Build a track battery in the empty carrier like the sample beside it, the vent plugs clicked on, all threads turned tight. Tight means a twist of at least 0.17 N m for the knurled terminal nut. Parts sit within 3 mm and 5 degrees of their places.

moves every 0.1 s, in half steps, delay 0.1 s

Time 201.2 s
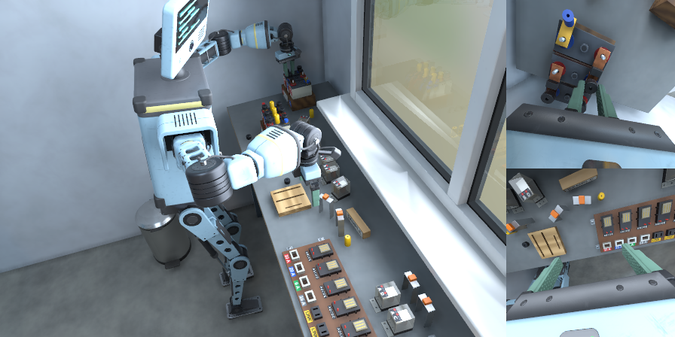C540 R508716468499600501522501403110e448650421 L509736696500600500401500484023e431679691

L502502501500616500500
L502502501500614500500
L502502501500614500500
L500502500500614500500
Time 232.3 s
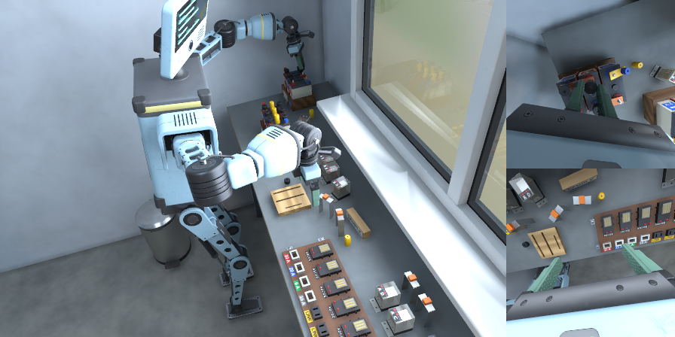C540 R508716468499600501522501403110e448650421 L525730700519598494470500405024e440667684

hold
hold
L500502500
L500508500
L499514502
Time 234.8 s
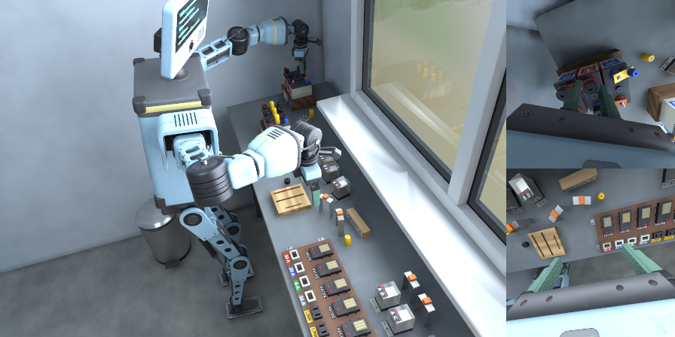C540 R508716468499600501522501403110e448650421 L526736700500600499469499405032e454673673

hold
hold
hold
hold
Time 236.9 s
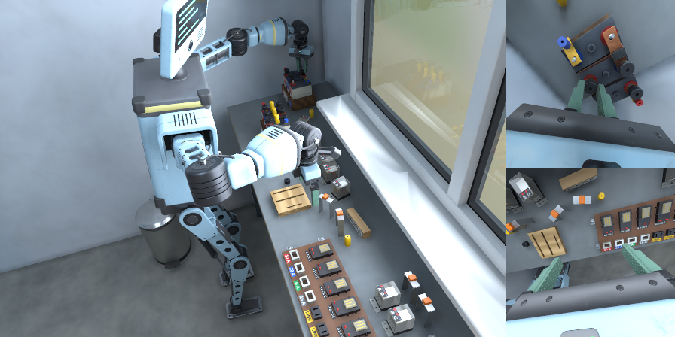C540 R508716468499600501522501403110e448650421 L525736699499600500427500569024e453674673

L504504500498614499500
L504504500498616499500
L504504498498614499500
L504504498498614499500
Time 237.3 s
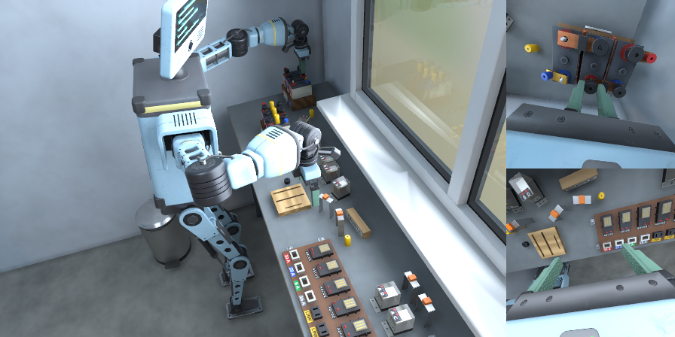C540 R508716468499600501522501403110e448650421 L525736700499600500503500600024e453675673

L504504498498616499500
L504504498498616499500
L504504498498614499500e500496500
L504504498498614499500
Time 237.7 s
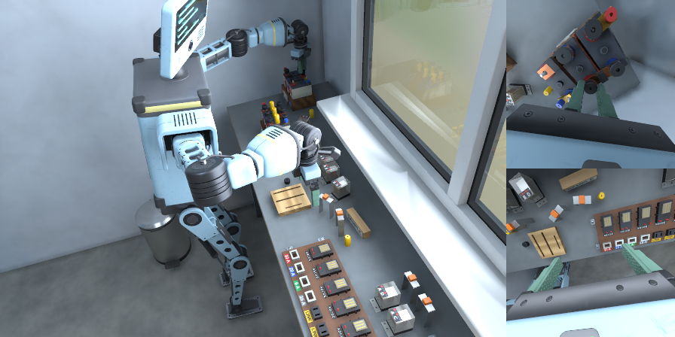C540 R508716468499600501522501403110e448650421 L525736700500600500577500564024e453675674

L504504498498614499500
L503504495497616501500
L503504495499616502500
L502504497500614500500
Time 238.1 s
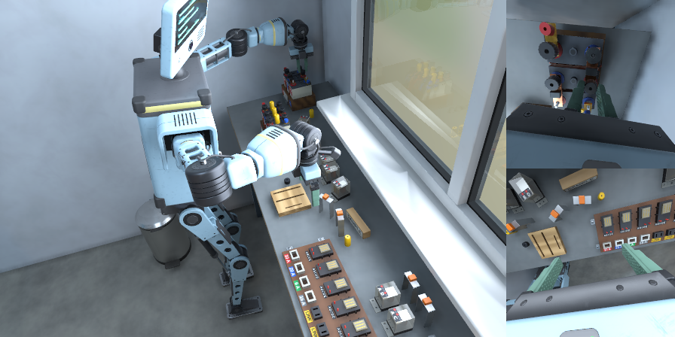C540 R508716468499600501522501403110e448650421 L525736700500600500599500485024e453675674

L502504497500614500500
L502504497499614502500
L502504497499608502510
L502504497500568500508
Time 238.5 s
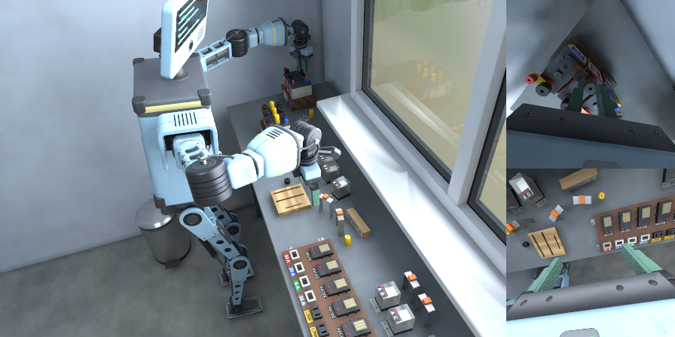C540 R508716468499600501522501403110e448650421 L526736700500600500557500417029e453676673

L501504498500526500500
hold
L497500501500492500500
L498498499500452500500
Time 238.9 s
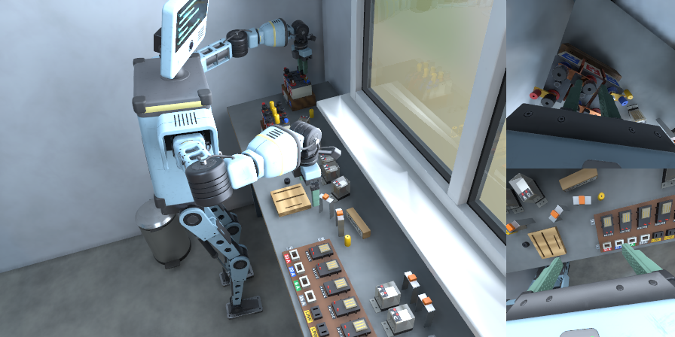C540 R508716468499600501522501403110e448650421 L526737699500600500548500412032e453676674

L500498500500410500500
L500498500500392500500
L500500500500386500500
L500500500500386500500
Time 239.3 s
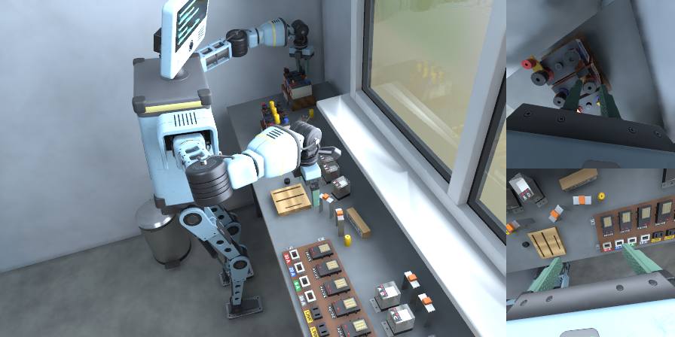C540 R509716468499600501522501403110e448650421 L526736699500600500591500458032e453676674

L500502500500388500500
L500502500500386500500
L500500500500386500500e501492498
L500500500500386500500
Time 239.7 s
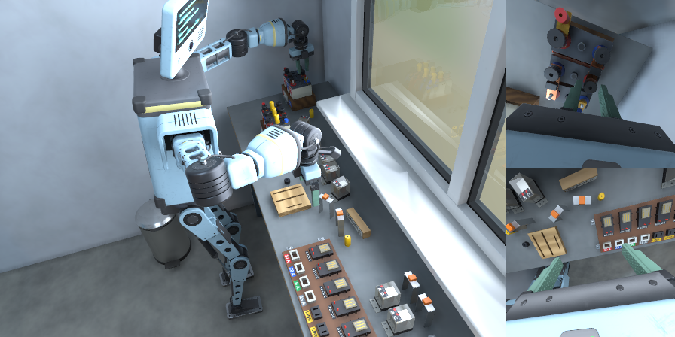C540 R509716468499600501522501403110e448650421 L526736699500600500587500550032e453675674

L500498500500386500500
L500500500500386500500
L500500500500388500500
L500500500500388500500
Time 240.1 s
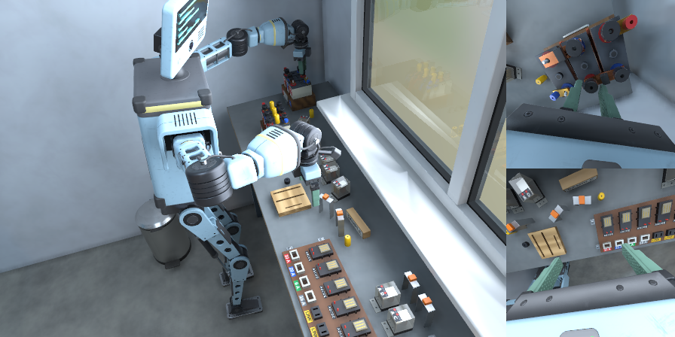C540 R508716468499600501522501403110e448650421 L526736699500600499520501598032e453675673

L500500500501386498500
L500500500500388500500
L500500500500386500500
L500502500500386500500
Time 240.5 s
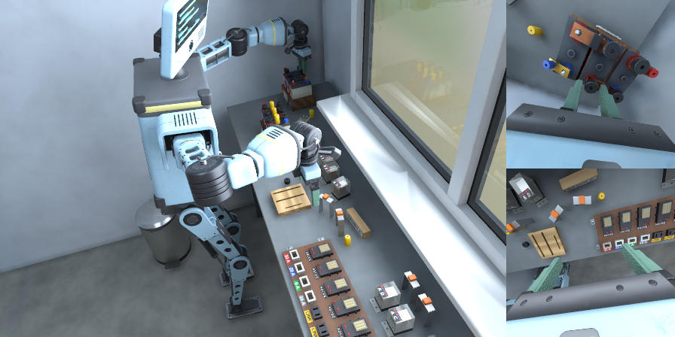C540 R508716468499600501522501403110e448650421 L526736699500600499440501580032e453674674

L502500501500388500500
L500500500500386500500
L500502500500386500500
L499500502500386500500e505492496
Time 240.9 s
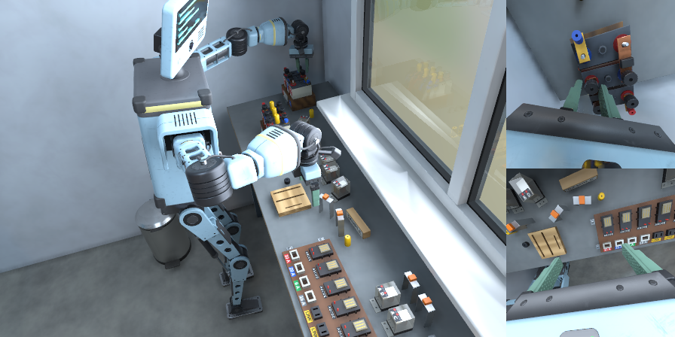C540 R509716468499600501522501403110e448650421 L526736699501600500400501508032e453674674

L500500500499386502500
L501498498500388500500
L498502499500388500500
L499500502500386500500
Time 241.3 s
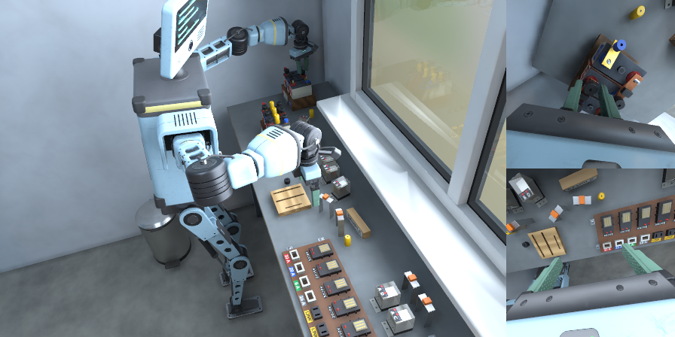C540 R509716468499600501522501403110e448650421 L526736699500600500421500439032e454673673

L499500502500394500469
L501502498500434500500
L501500498500476500500
hold
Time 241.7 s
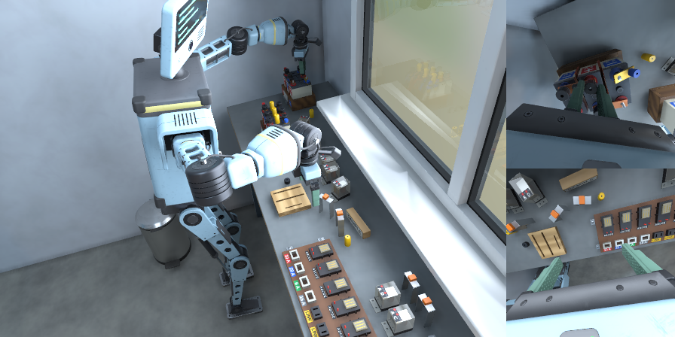C540 R508716468499600501522501403110e448650421 L526736700500600500471500404024e454673673

hold
hold
L501500498500548500500
L501500498500594500500
L501500498500612500500
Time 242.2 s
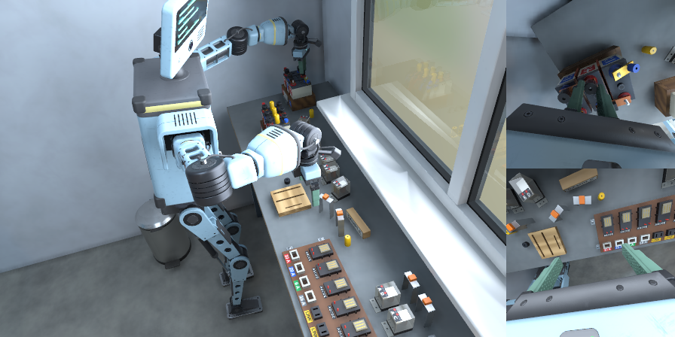C540 R508716468499600501522501403110e448650421 L526736699500600500441500419024e454673673

L500500500500614500500
L500500500500614500500
L502500501500612500500
L502500501500612500500
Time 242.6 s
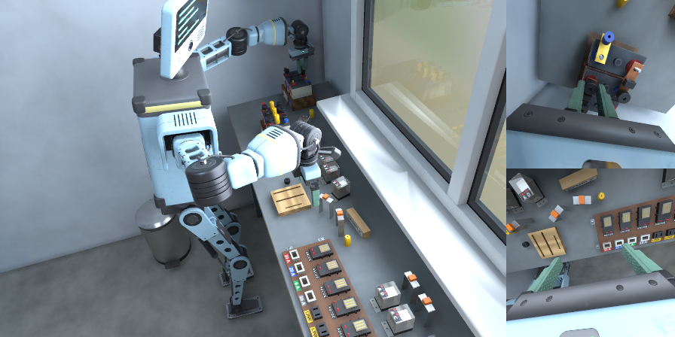C540 R508716468499600501522501403110e448650421 L525736699500600500400500491024e453674673

L503500499500614500500
L503500499500614500500
L503500499500614500500
L503500499500614500500
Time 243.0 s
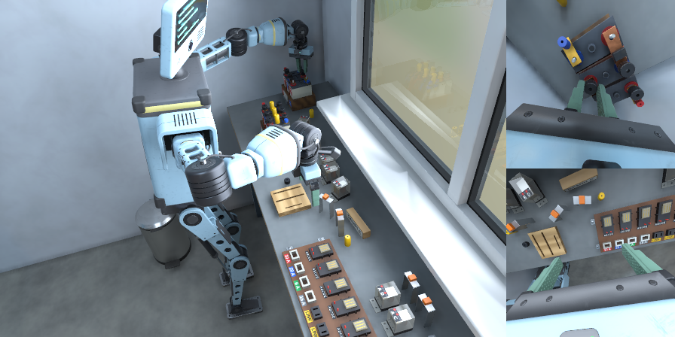C540 R508716468499600501522501403110e448650421 L525736699500600500420500561024e453674674

L504500500500614500500
L504500500500612500500
L505500499500614500500
L505500499501614498500
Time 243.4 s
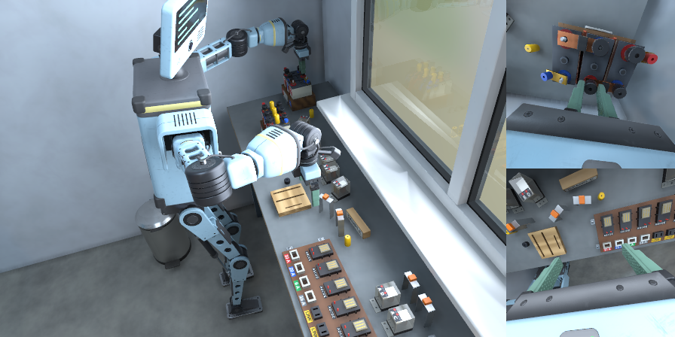C540 R508716468499600501522501403110e448650421 L525736700499600500503500600024e454675673

L504500498499614497500
L504500498498614499500
L505500496500614500500e504496498
L505500496500614500500
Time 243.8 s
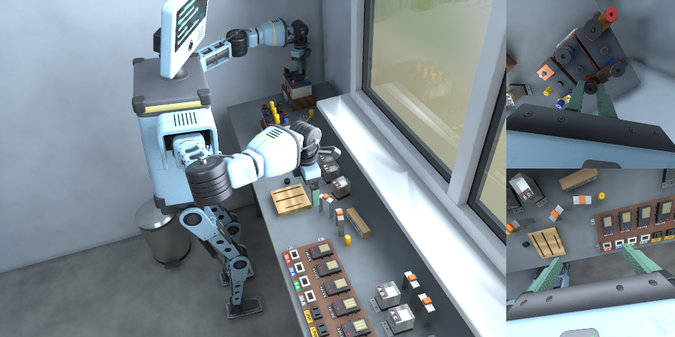C540 R508716468499600501522501403110e448650421 L525736700500600500577500564024e453675674

L505500496498614499500
L503500495498614499500
L503500495498614499500
L503500495498614499500
